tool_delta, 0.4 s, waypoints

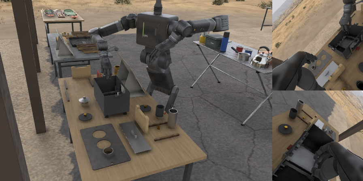R -174 662 1514, -2 100 5, 37 5 -93, 23, tips 15 28 125, 24 65 125, 6 65 125, -10 40 66, -21 39 59. L 160 438 1241, 0 100 0, 99 0 12, 96, tips 15 12 123, 21 -106 124, 4 -106 125, -13 -107 122, -28 -104 102. Base. Camera 883, 2 45 89, 100 -4 0

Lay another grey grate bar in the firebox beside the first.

R462471501499500520505t500498500i499503500m500503500r500500499l499500500 L500500500500500500500 B500500500
